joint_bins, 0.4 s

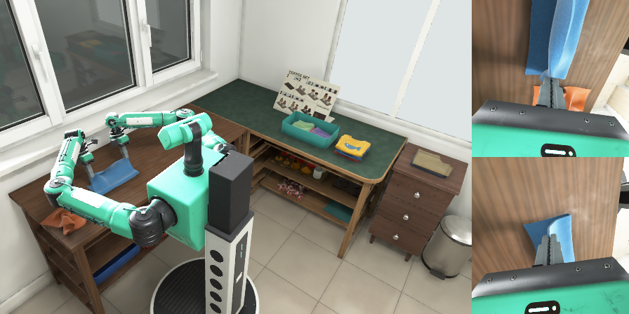R joints 89 27 -86 73 -78 103 -36, 653 -161 852, -29 3 -96, -95 10 29, 2. L joints 89 11 -86 59 100 -105 -45, 672 48 851, -30 2 -95, -95 9 30, 2. Torso joints 481. Base. Camera -586 789 1963, 40 -69 -60, -84 -53 5

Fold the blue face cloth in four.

116 118 124 102 127 127 111 0 116 113 123 94 125 127 108 3 130 128 128 128
